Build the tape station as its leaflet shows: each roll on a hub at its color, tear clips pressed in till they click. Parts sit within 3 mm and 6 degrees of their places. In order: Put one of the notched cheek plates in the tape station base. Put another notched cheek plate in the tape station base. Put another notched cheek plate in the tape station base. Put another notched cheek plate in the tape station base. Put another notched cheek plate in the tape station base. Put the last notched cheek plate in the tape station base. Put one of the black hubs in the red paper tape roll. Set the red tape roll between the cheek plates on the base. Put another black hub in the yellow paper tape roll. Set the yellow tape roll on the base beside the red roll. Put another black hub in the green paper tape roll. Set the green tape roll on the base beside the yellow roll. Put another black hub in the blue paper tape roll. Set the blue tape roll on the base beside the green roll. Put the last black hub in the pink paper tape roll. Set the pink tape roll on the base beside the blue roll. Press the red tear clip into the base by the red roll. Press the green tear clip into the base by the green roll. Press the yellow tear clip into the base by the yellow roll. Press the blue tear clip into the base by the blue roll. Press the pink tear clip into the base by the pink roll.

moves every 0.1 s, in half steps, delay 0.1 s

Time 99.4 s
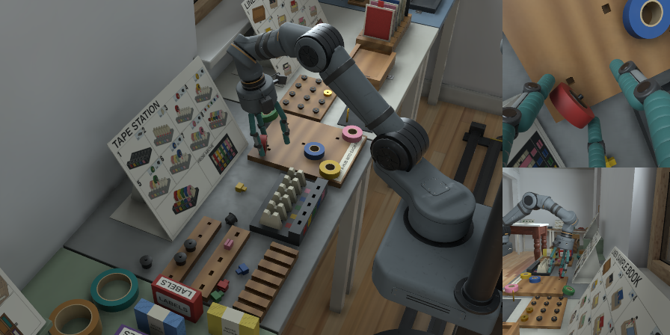C542 R507791605523597497597477490075e533697574

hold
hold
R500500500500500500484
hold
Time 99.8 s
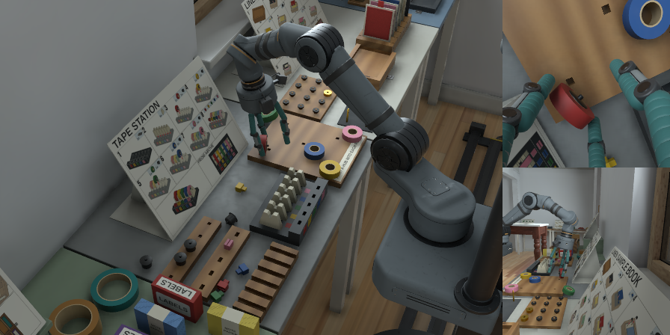C542 R507791605523597497597477490075e533697574

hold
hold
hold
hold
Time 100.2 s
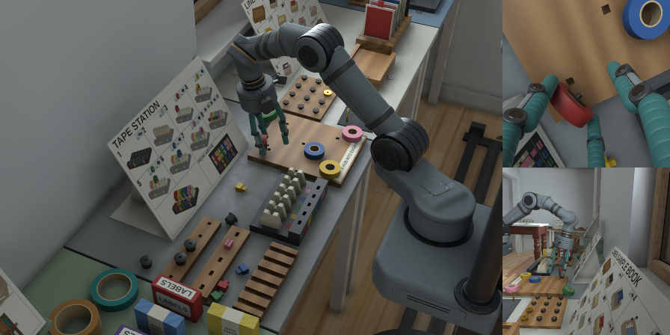C542 R507791605523597497597477490067e533696574

hold
hold
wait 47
R500476500499500498460
R501450497
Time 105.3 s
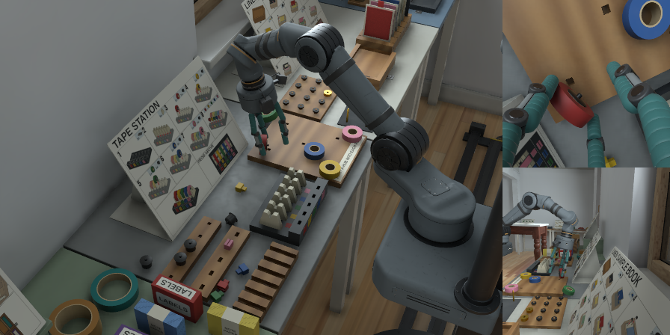C542 R507789605523597497597477490066e533696574

R501428484500492500500
R502422472502482499500
R501446453501474497500
R502480440499466498500
